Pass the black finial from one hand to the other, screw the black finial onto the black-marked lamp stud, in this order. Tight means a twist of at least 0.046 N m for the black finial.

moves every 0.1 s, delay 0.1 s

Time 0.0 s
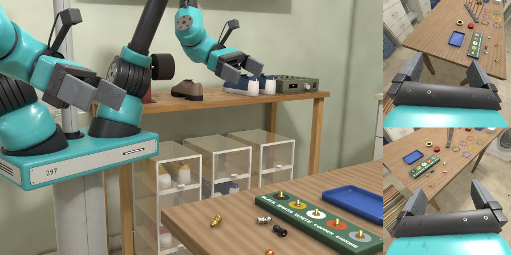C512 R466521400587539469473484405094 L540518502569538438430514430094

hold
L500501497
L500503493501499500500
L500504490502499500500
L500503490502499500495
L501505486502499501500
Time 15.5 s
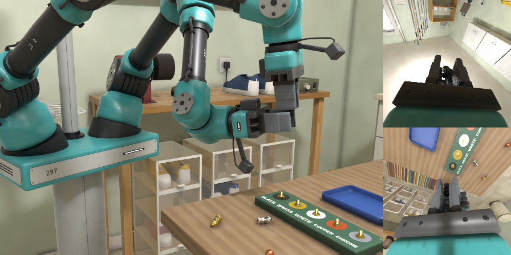C512 R549530436513599498451505413012 L552536436586487451549496587028

L507509517505500508500
R500500500500499500500 L518508523507500512500
R500500499499498501500 L529509531508499514500
R500499500499496502500 L535508536507499515500
R499500500498493502500 L537507536507500513500
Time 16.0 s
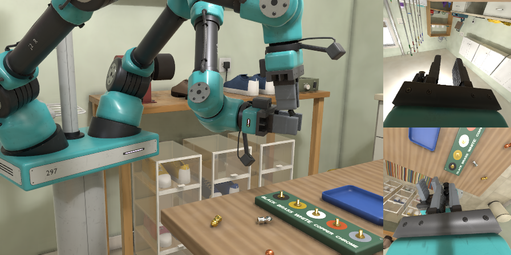C512 R549530436512599498453504412012 L561541448587508452549495587028

R499501499497489503500 L538505536507500511500
R499503499497486504500 L539504536506499511500
R498507499497484505500 L540503536505499510500
R498510499497483506500 L540502536504500509500
R499514499497482506500 L540502535504500508503
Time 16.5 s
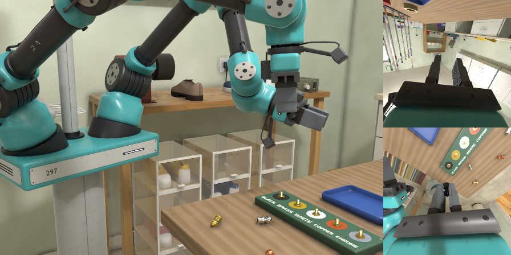C512 R548532435505600495476497403012 L582543467584530454549495587028

R500516499497482506500 L541501535505500508500
R499518498497483506500 L540500534504499507500
R499520499497482506500 L540500535504499507500
R499522498498482506500 L539500534504500507500
R500523499498483507500 L538500533503500506500
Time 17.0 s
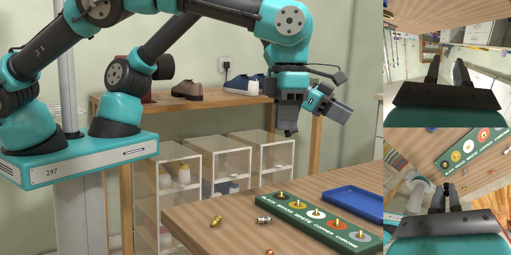C512 R548542434496599491510491401012 L604544486579545458549495587031

R500524498499483507500 L532500526502500505500
R500524499499482507500 L524499520502500503500
R499524498499483507500 L515499513501500502500
R499524499500483507500 L510500509
R499522499500484507500 L506501505501500501500
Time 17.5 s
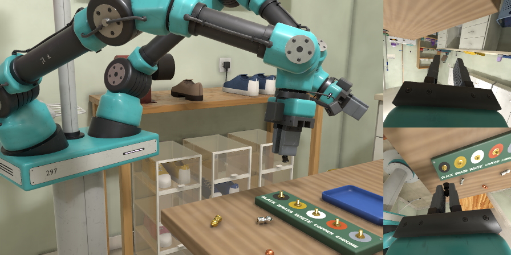C512 R547556434486598486546494411012 L618544498575552459550496587031

R500519499500485506500 L506500504
R500515500500488505500 L506499505501500501500
R499511499500492504500 L506500506
R500506500500494503500 L506500506500500501500
R500504500501496502500 L506500505
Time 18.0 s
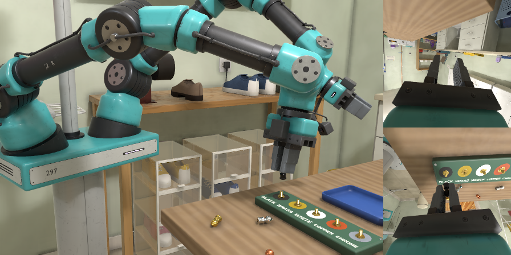C512 R547564433481597483562499422012 L621544500575553460550495587031

R500503500 L505500504500499501500
R500501500500499500500
L501500500
R500499500
hold
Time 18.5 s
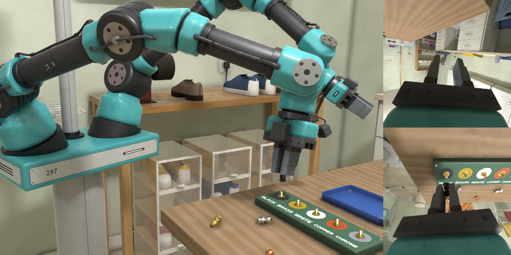C512 R547564433480597483565500424012 L623544501574554461549496587031

R500501500499501500500
R500504499498500501500
R499507499497500502500
R499508499497500502500
R500508500498500501500
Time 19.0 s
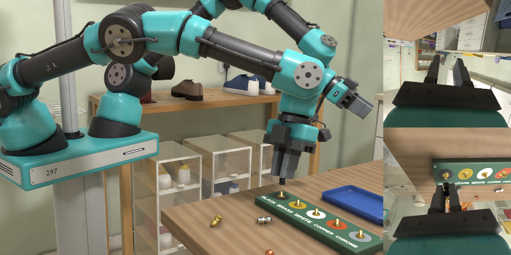C512 R547566433478596480564499424012 L623544501574554461549496587031

R500507500
R500505500499500500500
R500503500
hold
hold
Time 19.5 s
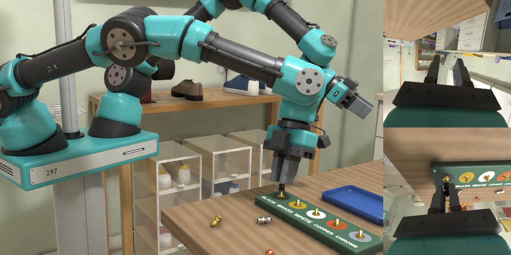C512 R547569433478595479565498424012 L623544501574554461549496587031

hold
R500501500
R500503500
R500504500
R500504500
R500505500
hold
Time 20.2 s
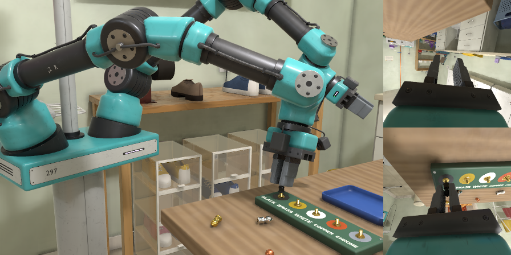C512 R547570433478595478564498424012 L623544501574554461549496587031

hold
R500502500
R499503500 L500500500
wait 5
R500500500
hold
hold
hold
R500500500500500500510
hold
hold
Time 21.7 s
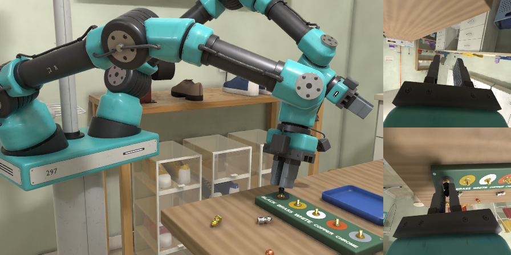C512 R547571433478595479565498424012 L623544501574554461549496587031

hold
R500501500501500499500
R500502500503500497500
R500503499505500495500
R500502499507500493500
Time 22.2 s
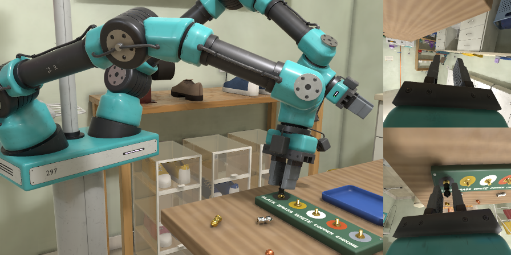C512 R547572433480596481565498424022 L623544501574554461549496587031

R500501500510500490500
R500500501511500489500
R500500500509501491500
R501500500507501493500
R501500500504500496500
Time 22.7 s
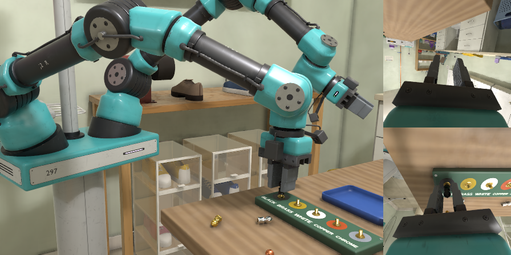C512 R547572433496600496564500423022 L623544501574554461549496587031

R500500500502500498500
hold
hold
R500500500500498500497
R500500500500493500500
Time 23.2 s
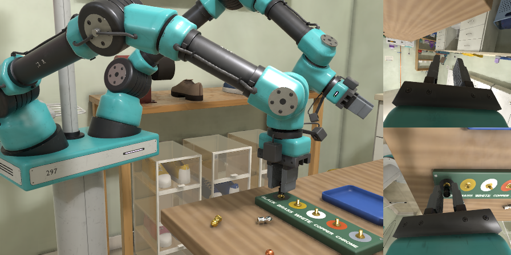C512 R547572433500600500564500423022 L623544501574554461549496587031

R500500500500476500500
R500500500500459500500
R500500500500452500500
R500500500500451500500
R500500500500451500500
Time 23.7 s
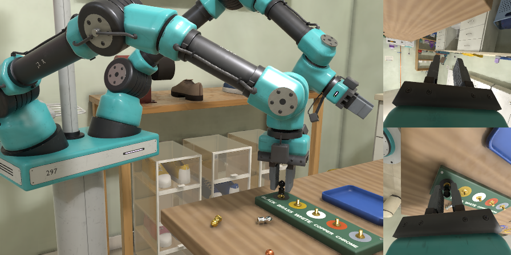C512 R547572433500600500594500465019 L623544501574554461549496587031

R500500500500450500500
R500500500500450500500
R500500500499450500500
R500500500499450500500
R500500500500454501489
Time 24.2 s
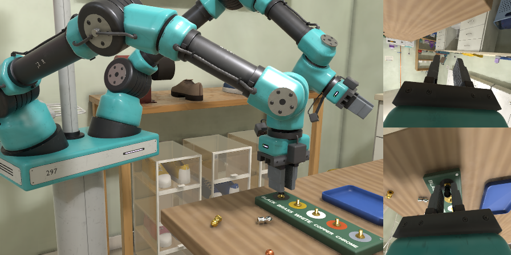C512 R547572433500600500584500555019 L623544501574554461549496587031

R500500500500469501500
R500500500500486500500
hold
hold
R499500499500522500500
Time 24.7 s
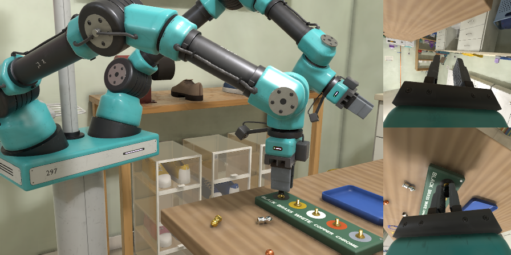C512 R547572433500600500549500587012 L623544501574554461549496587031

R499500499500544500505
R499500499500553500500
R499500500500554500500
R499500500500554500500
R499500500500554500500
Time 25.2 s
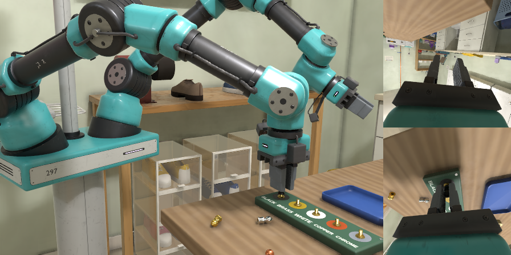C512 R547572433500600500594500534012 L623544501574554461549496587031

R499501499500554500500
R500501499500553500500
R500501499500554500500
R500501500500554500500
R500501499500554500500
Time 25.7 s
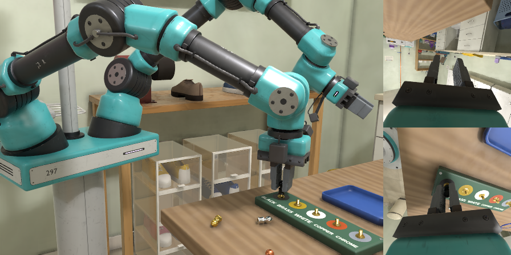C512 R547572433499600500580501440012 L623544501574554461549496587031

R500501499500554500500
R500501499500554500500
R500501499500554500500
R500501499500554500500
R500501499500553500500
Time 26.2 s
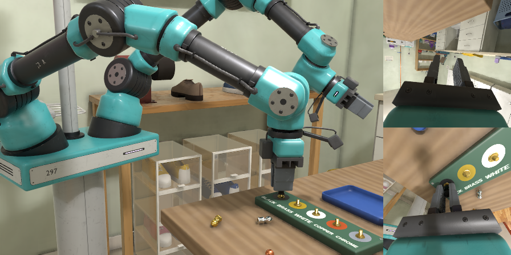C512 R547572433499600500493500400012 L623544501574554461549496587031

R500501499499553500500
R500501499499554500500
R500501499500554500500
R500501499500553500500
R500501499500553500500
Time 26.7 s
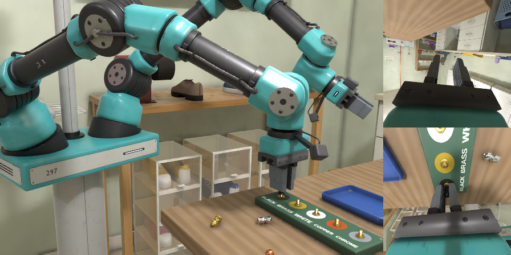C512 R547572433499600500412500453012 L623544501574554461549496587031

R500501499500554500500
R500501499500553500500
R499501499500553500500
R499501499500554500500
R499501499500553500500
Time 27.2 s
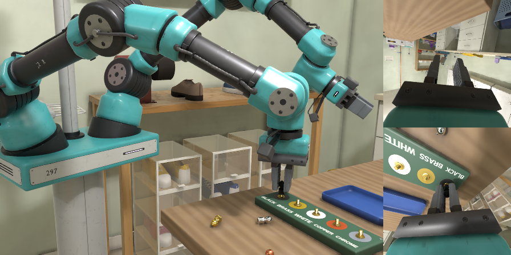C512 R547572433500600500412500548012 L623544501574554461549496587031

R499501499500553500500
R499501499500552500500
R499501499500553500500
R499501499500541500500
R499501499500522501510
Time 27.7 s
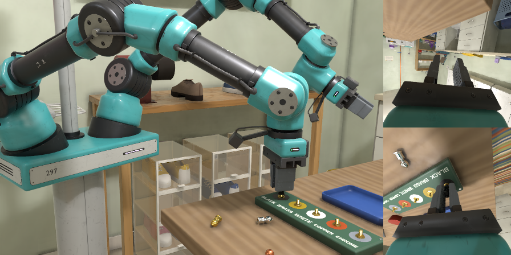C512 R547573433500600500492500600012 L623544501574554461549496587031

R499501499500507501507
R500500500500499500500
R500500500500483500500
R500500500500463500500 L500500500
R500500500500452500500
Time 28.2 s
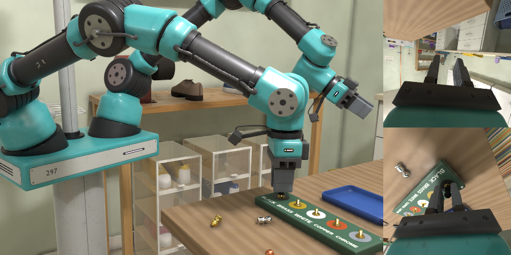C512 R547573433499600500500500600019 L623544501574554461549496587031

R500500500500448500500
R500500500500447500500 L500500500
R500500500500447500500
R500500500500447500500
R500500500500447500500
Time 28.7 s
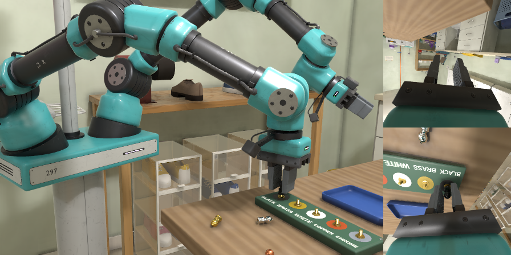C512 R547573433499600500419499558019 L623544501574554461549496587031

R500500500500447500500
R500500500500447500500
R500500500500448500500
R500500500500447500500
R500500500500448500500
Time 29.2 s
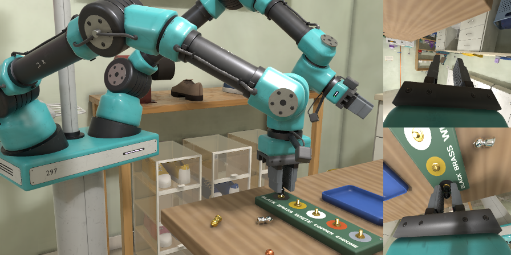C512 R547573433499600500407499464019 L623544501574554461549496587031

R500500500500448500500
R500500500500447500500
R500500500500448500500
R500500500500447500500
R500500500500448500500
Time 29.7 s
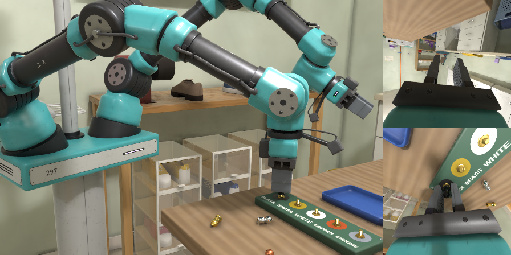C512 R547573433499600500489500401019 L623544501574554461549496587031

R500500500500448500500
R500500500500448500500
R500500500500447500500
R500500500500447500500
R500500500500447500500
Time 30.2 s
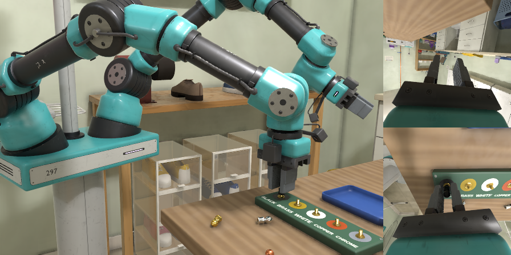C512 R547573433500600500570500428019 L623544501574554461549496587031

R500500500500447500500
R500500500500448500500
R500500500500447500500
R500500500500447500500
R500500500500448501500
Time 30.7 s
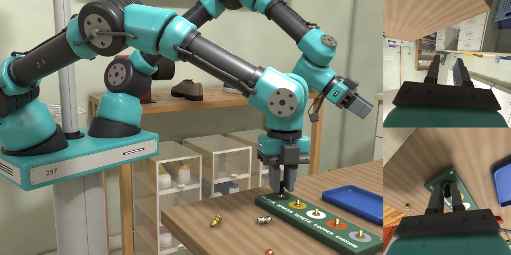C512 R547573433500600500598500520019 L623544501574554461549496587031

R500500500500448501500
R500500500500454500489
R500500500500471500500
R500500500500488500500
hold
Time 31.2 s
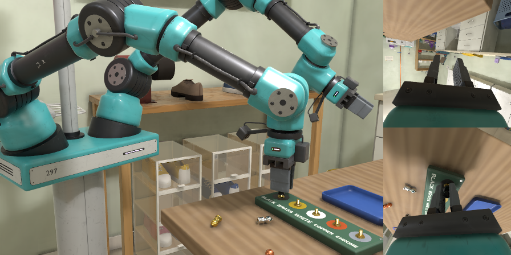C512 R547573433500600500552500586012 L623544501574554461549496587031

L500500500
hold
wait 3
R500500499500522500500
R499500499500544500500
R499500499500553500500
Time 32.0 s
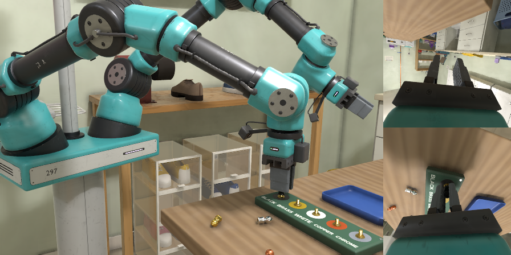C512 R547573433500600500567500574012 L623544501574554461549496587031

R499500499500554500500
R500500499500554500500
R500500499500553500500
R499500499500554500500
R499500499500554500500
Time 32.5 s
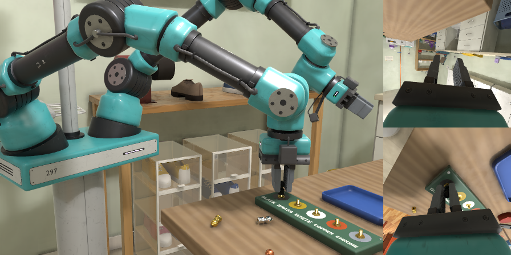C512 R547573433500600500599500486012 L623544501574554461549496587031

R499500499500555500500
R500500499500554500500
R500500499500555500500
R500500499500554500500
R500500499500554500500
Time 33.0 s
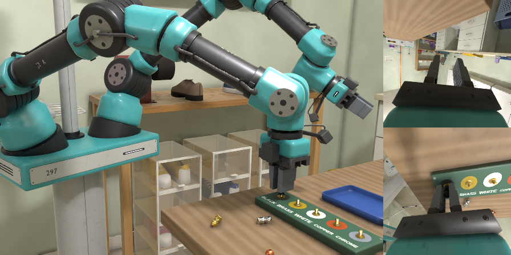C512 R547573433499600500541500409012 L623544501574554461549496587031

R500500499500554500500
R500500499500554500500
R500500499500554500500
R500500499500554500500
R500500499500553500500
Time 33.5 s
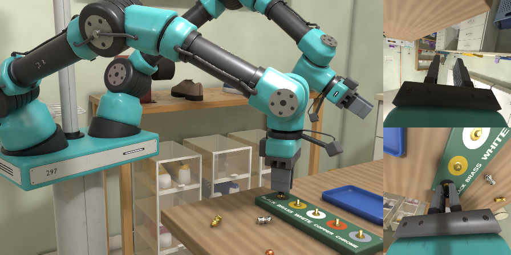C512 R547573433499600500446500416012 L623544501574554461549496587031

R500500499500554500500
R500500499500554500500
R500500499500554500500
R500500499500554500500
R500500499500554500500
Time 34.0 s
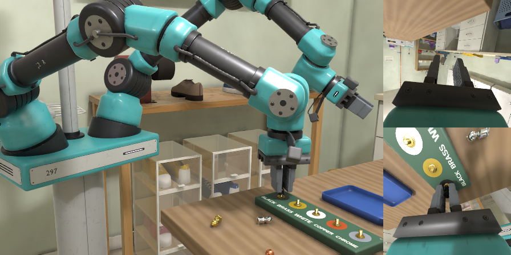C512 R547573433499600500400499500012 L623544501574554461549496587031

R500500499500554500500
R499500499500553500500
R499500499500554500500
R500500499500554500500
R500500499500554500500
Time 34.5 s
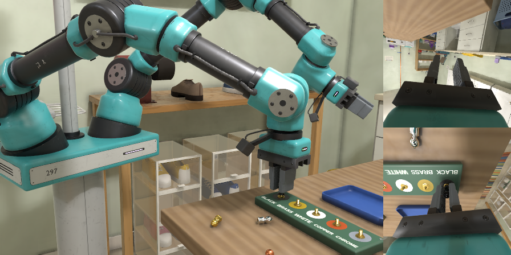C512 R547573433500600500445500584012 L623544501574554461549496587031

R499500499500554500500
R499500499500541500500
R499500499500522500510
R500500499500508500507
R500500499500500500500
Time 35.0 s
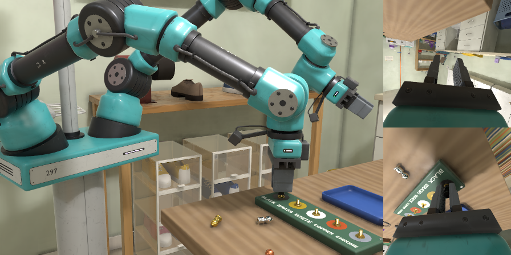C512 R547573433500600500510500599017 L623544501574554461549496587031

R500500500500484500500
R500500500500464500500 L500500500
R500500500500451500500
R500500501500448500500
R500500501499447500500
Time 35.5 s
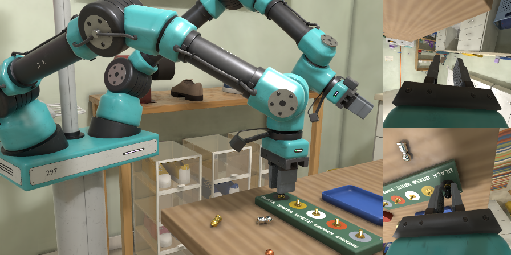C512 R547573433500600500456500590019 L623544501574554461549496587031

R500500500499447500500
R500500500500447500500
R500500500500448500500
R500500500500447500500
R500500500500448500500
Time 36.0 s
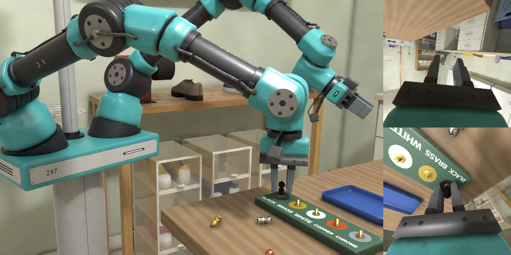C512 R547573433500600500401500512019 L623544501574554461549496587031

R500500500500448500500
R500500500500447500500
R500500500500447500500
R500500500500448500500
R500500500499447500500
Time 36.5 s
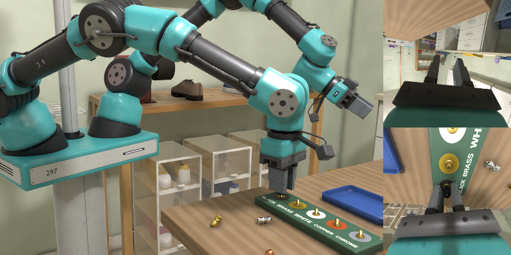C512 R547573433500600500435500424019 L623544501574554461549496587031

R500500500500448500500
R500500500500448500500
R500501499500447500500
R500500500500447500500
R500500500500447500500
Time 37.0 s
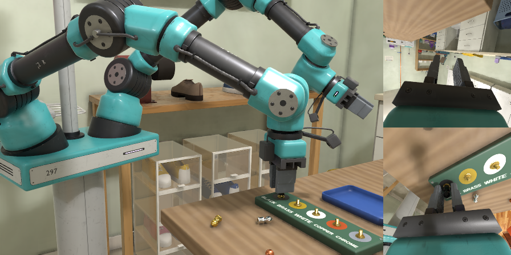C512 R547573433500600500528500404019 L623544501574554461549496587031

R500500500500448500500
R500500500500448500500
R500500500500447500500
R500500500500447500500
R500500500500447500500
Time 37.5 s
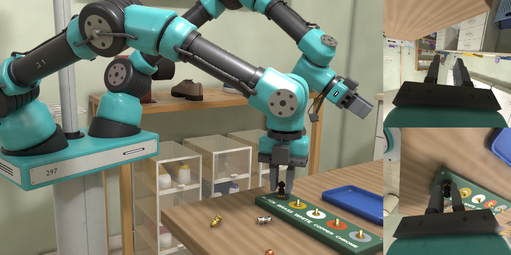C512 R547573433500600500595500470019 L623544501574554461549496587031

R500500500500448500500
R500500500500448500500
R500500500500447500500
R500500500500447500500
R500500500500453500489
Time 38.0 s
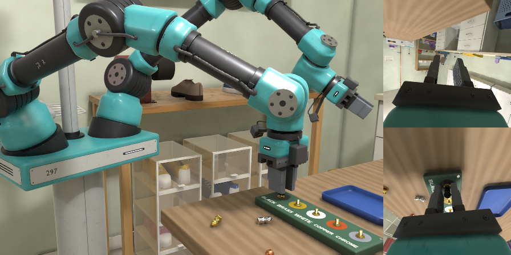C512 R547573433500600500577500564019 L623544501574554461549496587031

R500500500500472500500
R500500500500489500500
R499500499500497500500
hold
hold
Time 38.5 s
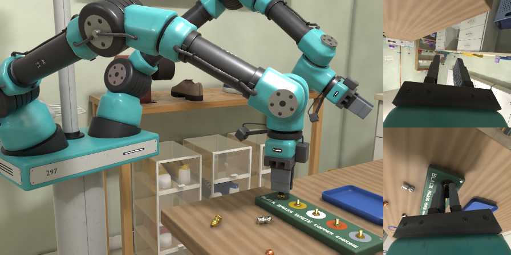C512 R547573433500600500549500587012 L623544501574554461549496587031

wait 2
R499500499499522500500
R499500499500545500500
R499500499500553500500
R499500499500554501500
R499500499500554500500
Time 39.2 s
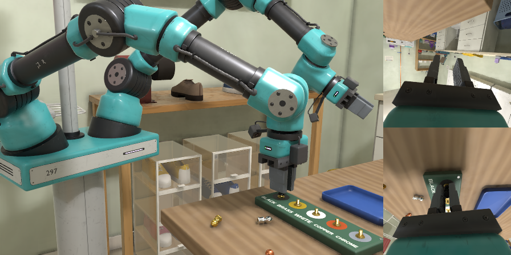C512 R547573433500600500586500552012 L623544501574554461549496587031

R499500499500554500500
R499500499500554500500
R500500499500555500500
R500500499500554500500
R500500499500554500500
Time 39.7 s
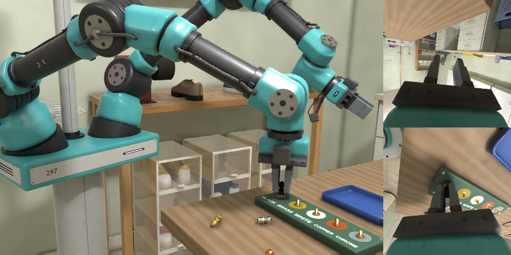C512 R547573433500600500590500456012 L623544501574554461549496587031

R500500499500554500500
R500500499500554500500
R500500499500554500500
R500500499500554500500
R500500499500555500500
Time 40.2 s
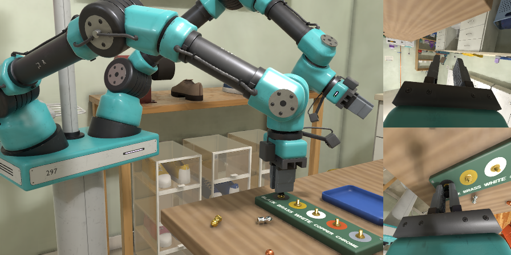C512 R547573433499600500513500401012 L623544501574554461549496587031

R500500499500554500500
R500500499500554500500
R500500499500555500500
R500500499500554500500
R500501499500554500500
